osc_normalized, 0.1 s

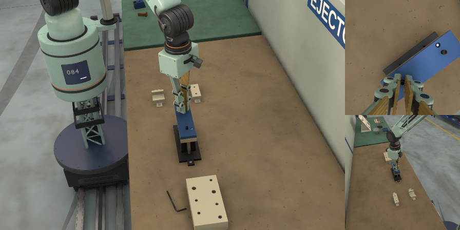R 789 375 996, 0 0 -100, 61 -80 0, 9. Base. Camera 1993 101 1944, -77 15 -62, 25 97 -7

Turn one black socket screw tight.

[0.000, 0.000, 0.000, 0.000, 0.000, 0.000, 0.73, 0.000, 0.000, 0.000]
